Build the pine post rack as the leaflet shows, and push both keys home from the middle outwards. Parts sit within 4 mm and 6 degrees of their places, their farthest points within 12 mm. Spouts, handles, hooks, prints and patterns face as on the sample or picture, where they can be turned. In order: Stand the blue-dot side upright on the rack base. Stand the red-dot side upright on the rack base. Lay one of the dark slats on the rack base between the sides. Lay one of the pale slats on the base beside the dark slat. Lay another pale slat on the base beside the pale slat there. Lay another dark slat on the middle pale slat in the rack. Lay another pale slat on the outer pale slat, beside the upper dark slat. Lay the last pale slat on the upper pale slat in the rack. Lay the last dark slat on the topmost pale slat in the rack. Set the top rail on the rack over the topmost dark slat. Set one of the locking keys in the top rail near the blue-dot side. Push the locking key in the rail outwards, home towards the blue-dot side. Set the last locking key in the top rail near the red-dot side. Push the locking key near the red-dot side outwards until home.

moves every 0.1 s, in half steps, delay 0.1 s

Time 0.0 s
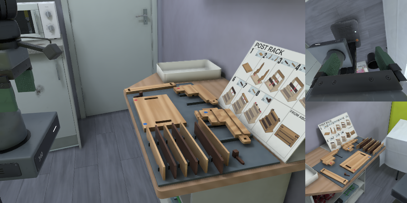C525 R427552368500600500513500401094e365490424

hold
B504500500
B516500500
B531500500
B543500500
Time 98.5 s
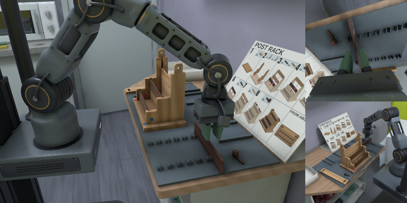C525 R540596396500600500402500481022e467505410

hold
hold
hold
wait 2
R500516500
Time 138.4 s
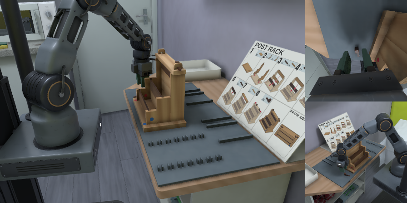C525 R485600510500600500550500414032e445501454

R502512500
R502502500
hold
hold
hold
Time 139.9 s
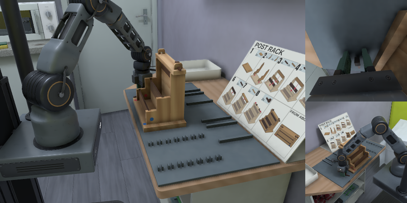C525 R485611511500600500552500415032e448506459

hold
hold
hold
hold
hold
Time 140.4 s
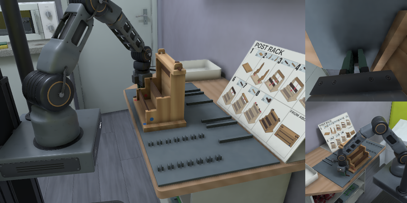C525 R485611511500600500552500415014e448506459

hold
hold
R500472500500508500500
R501442498500520500500
R503418495500540500500
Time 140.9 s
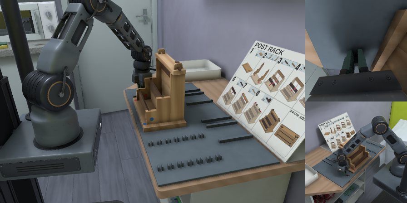C525 R485609511500600500550500413013e447505458

R504406493500558500500
R505400486500566500500
R508400482500566500500
R510404473500566500500
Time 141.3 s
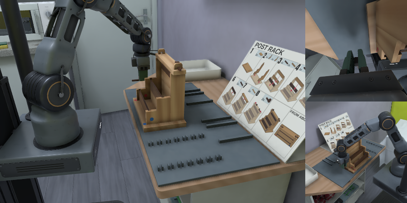C525 R486589509501600500512500401013e442498449

R512406466500568500500
R514408457500568502500
R518416450499566502500
R526422442498568500500
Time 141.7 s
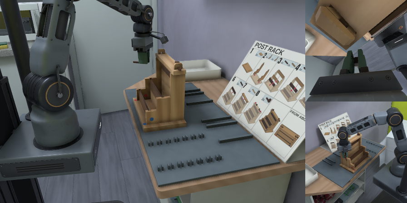C525 R489567501500600501461501408013e437493439

R534434438500568500500
R550448436500568500500
R564468436498566500500
R572494451498562500500
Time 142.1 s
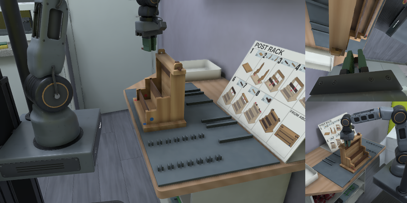C525 R497552487500600501420501440013e434491432

R568516466500554498500
R543528483500534498500
R517528496500516498500
R504518501
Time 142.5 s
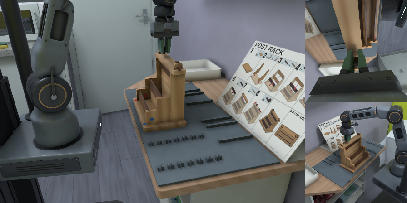C525 R510554479500600500403500475013e441492433

R500508500500500500500
hold
hold
hold
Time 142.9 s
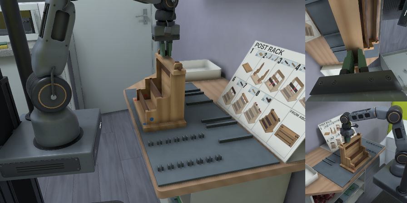C525 R510556479500600500403500477013e441493433

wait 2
R500502502491500498500
R501504504483500496500
R499504504483498496500
R497502505487498497500
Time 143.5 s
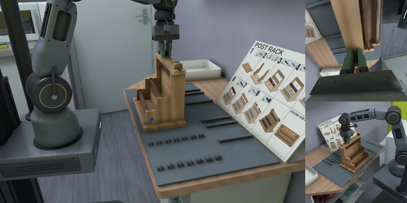C525 R511557480502600492403500477013e442493435

R498504509491500498500
R497506513
R496506509
hold
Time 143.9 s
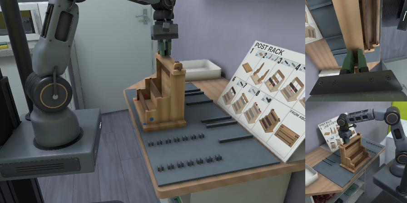C525 R510557482504599487403501476013e443494437

hold
R500500500
hold
hold
hold
R500500500500500500511
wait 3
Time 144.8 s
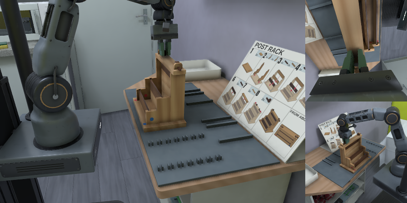C525 R510557482504599487403500476013e443494437

hold
hold
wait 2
R500480500500500500540
R500462500500496500540
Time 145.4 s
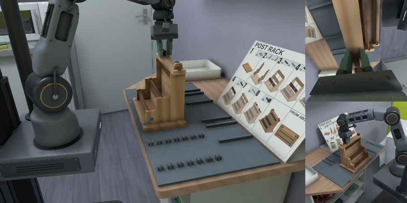C525 R510557482504599487403500476024e443494437

R499466504500478502540
R498482509501458504540
R499494511503444505500
R499498511503436505500
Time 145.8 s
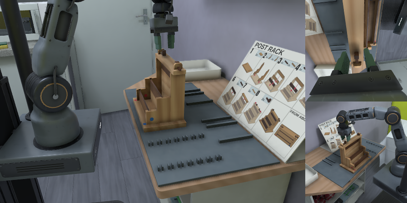C525 R510550483504599488408499461045e442494437

R499500511503434505500
R497500513503432505500
R497500511503432505500
R497500511503432505500
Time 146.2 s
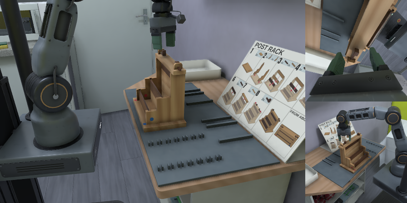C525 R509550486505600493439498421067e442493436

R497500511503432505500
R497500513503434505500
R497500513503434505500
R497502511503438505500
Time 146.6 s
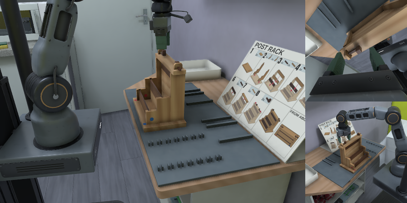C525 R509550488503600498486498401067e442494437

R498508507503454503500
R499518502500474502500
R499524502500488502500
R500526502
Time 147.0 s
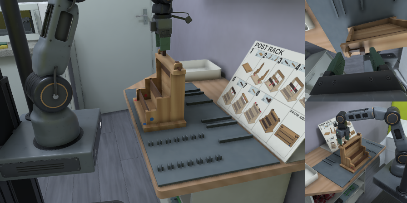C525 R508552490501600500522500402067e443494437

R500518500
R500508498
hold
hold
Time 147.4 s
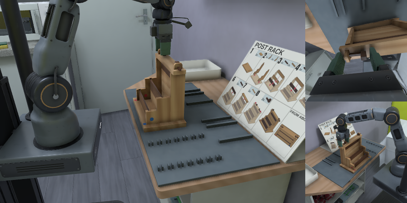C525 R508556490500600500523500403067e443494438

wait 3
R500500502500500500460
R501498506500500500460
R500500506500500500460
R497500505
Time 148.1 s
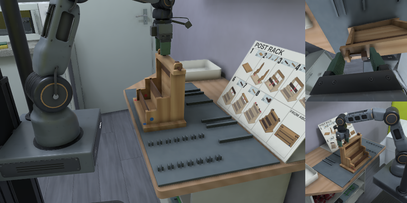C525 R508556491500600500523500403067e443494438

R499500504500500500460
R500500506500500500460
R500500506500500500460
R499500504500500500460
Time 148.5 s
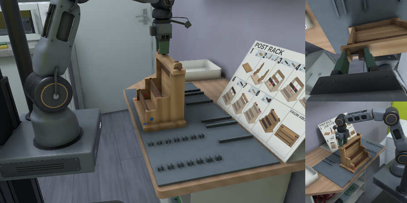C525 R508556492500600500523500403041e443495438

R499500504502500500460
hold
R500500502
R500500502
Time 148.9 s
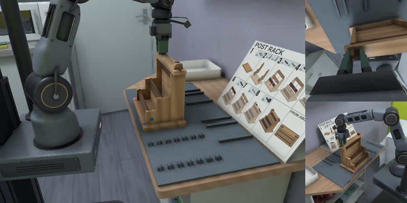C525 R507556492500600501523501403021e443495439

R500500502
R500500502
R500500502
R499500502
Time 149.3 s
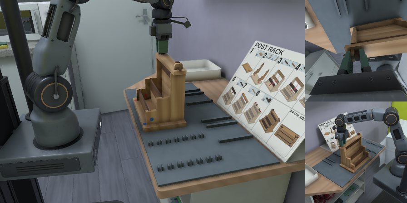C525 R507556493500600501523501403021e444495439

hold
hold
R500500500
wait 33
R500500502
hold
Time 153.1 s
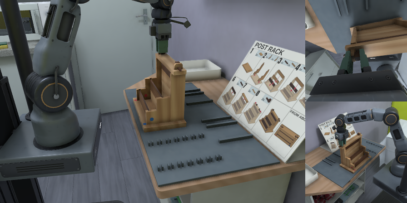C525 R507556493500600501523501403021e444495439

R499502502
hold
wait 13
R500500502500500500515
hold
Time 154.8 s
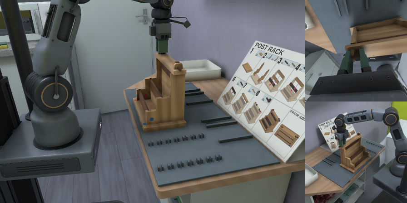C525 R507556494500600500523500403021e444495439

hold
hold
R500500500
hold
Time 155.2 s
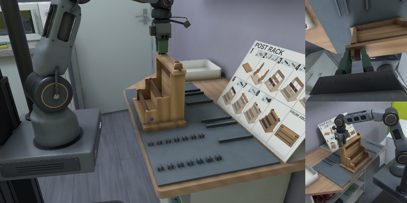C525 R507556494500600500523500403032e444495439

hold
hold
R500474500500500500540
R498448500500500500540
R493432498500500500536
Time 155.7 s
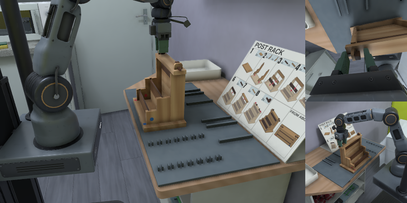C525 R507554494500600500523500403044e443495439

R487430497
R485436498
R485450498
R491472498
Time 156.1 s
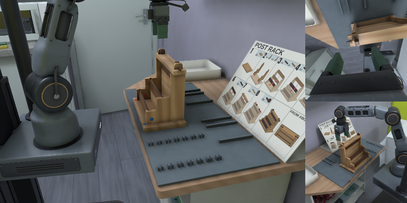C525 R505539493500600501523500403080e441494438

R496488499
R500496498
hold
hold
